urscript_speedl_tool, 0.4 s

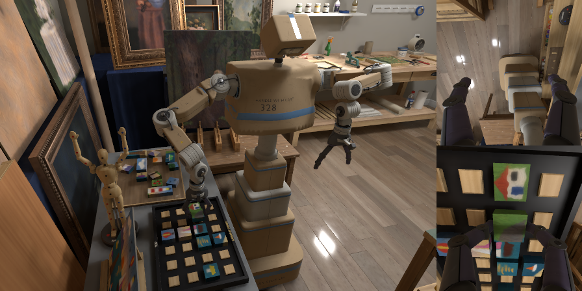R -74 854 879, 0 100 -1, 97 1 25, 45, tips 0 -31 146, 0 31 147. L 476 625 939, 0 100 0, -97 0 -25, 126, tips 0 75 146, 0 -74 147. Base. Camera 1648, 1 50 86, 100 -2 0

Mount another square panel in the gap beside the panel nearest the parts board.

speedl(in_tool([0.001, 0.000, 0.041, 0.00, 0.01, 0.00]), a=5) # right
rq_move(193) # right
set_thumb([0.000, 0.000, 0.000]) # right
set_index([0.000, 0.000, 0.000]) # right
speedl(in_tool([0.000, 0.000, 0.000, 0.00, 0.00, 0.00]), a=5) # left
rq_move(0) # left
set_thumb([0.000, 0.000, 0.000]) # left
set_index([0.000, 0.000, 0.000]) # left
set_base([0.000, 0.000, 0.000])
